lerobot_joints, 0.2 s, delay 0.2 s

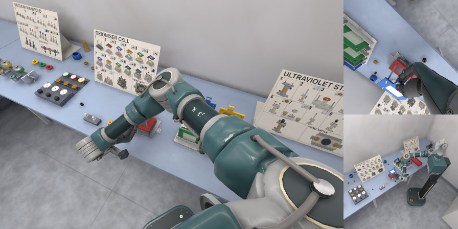R joints 73 3 -118 83 -136 103 141, 522 -56 129, 64 -77 -2, -6 -3 -100, 0, tips 15 41 124, 23 55 125, 7 54 126, -10 43 56, -22 41 51. Torso joints 806. Base. Head -27 55. Camera 119 -34 717, 51 -26 -82, -45 -89 0
{"j1.pos": 73.1, "j2.pos": 3.4, "j3.pos": -117.8, "j4.pos": 83.0, "j5.pos": -136.4, "j6.pos": 103.4, "j7.pos": 141.2, "grip.pos": 0, "thumb_x.pos": 15.4, "thumb_y.pos": 40.7, "thumb_z.pos": 124.1, "index_x.pos": 22.7, "index_y.pos": 54.6, "index_z.pos": 125.4, "middle_x.pos": 6.7, "middle_y.pos": 53.6, "middle_z.pos": 125.8, "ring_x.pos": -10.3, "ring_y.pos": 43.1, "ring_z.pos": 56.0, "little_x.pos": -21.9, "little_y.pos": 41.4, "little_z.pos": 50.6, "t1.pos": 806.5, "forward.pos": 0.0, "left.pos": 0.0, "turn_left.pos": 0.0, "pan.pos": -26.8, "tilt.pos": 55.0}

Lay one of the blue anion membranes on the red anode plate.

{"j1.pos": 72.1, "j2.pos": 3.3, "j3.pos": -118.3, "j4.pos": 82.0, "j5.pos": -137.0, "j6.pos": 102.0, "j7.pos": 141.0, "grip.pos": 0, "thumb_x.pos": 19.4, "thumb_y.pos": 78.7, "thumb_z.pos": 103.1, "index_x.pos": 18.9, "index_y.pos": 32.5, "index_z.pos": 114.4, "middle_x.pos": 4.6, "middle_y.pos": 32.9, "middle_z.pos": 113.7, "ring_x.pos": -10.7, "ring_y.pos": 42.6, "ring_z.pos": 55.6, "little_x.pos": -21.2, "little_y.pos": 40.6, "little_z.pos": 51.2, "t1.pos": 806.5, "forward.pos": -0.2, "left.pos": 0.1, "turn_left.pos": 0.0, "pan.pos": -26.8, "tilt.pos": 55.0}
